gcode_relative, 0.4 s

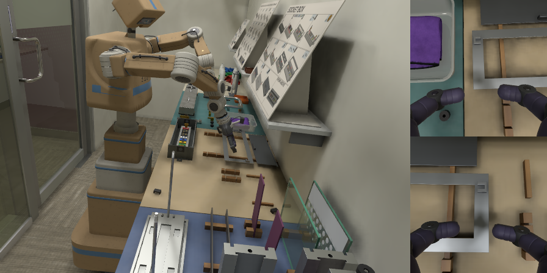R 562 -225 76, 49 0 -87, -3 -100 -2, 36, tips 0 -30 131, 0 23 130. L 522 134 124, 50 0 -87, 0 -100 0, 37, tips 0 30 132, 0 -23 129. Base. Camera 375 -1366 627, 3 91 -40, 99 2 12

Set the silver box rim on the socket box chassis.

T1 G91 G1 X4.3 Y-4.7 Z-16.6 A-0.3 B-0.4 C0.9 S35.7
T1 M100 (thumb) 0.0 2.8 -0.2
T1 M100 (index) 0.0 -0.7 -0.1
T2 G91 G1 X34.9 Y-20.8 Z-46.1 A0.0 B0.0 C0.0 S36.2
T2 M100 (thumb) 0.0 -2.4 -0.5
